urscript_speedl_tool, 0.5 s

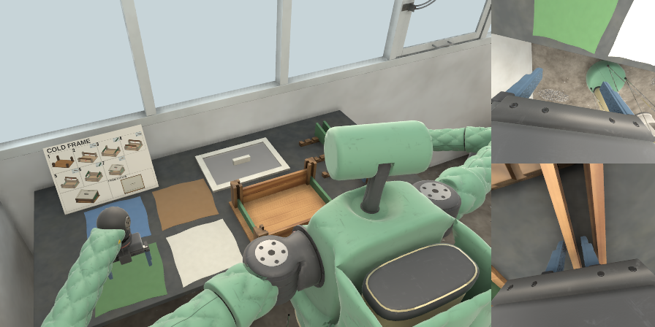R 535 1203 1342, 0 100 0, 92 0 39, 30. L -383 1002 722, 0 100 0, 92 0 39, 110. Base. Camera 1235, -2 63 77, 100 3 0

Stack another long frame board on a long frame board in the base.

speedl(in_tool([0.001, 0.000, -0.001, 0.00, 0.00, 0.00]), a=5) # right
rq_move(255) # right
speedl(in_tool([-0.001, 0.000, 0.000, 0.00, 0.00, 0.00]), a=5) # left
rq_move(0) # left
set_base([0.000, 0.000, 0.000])
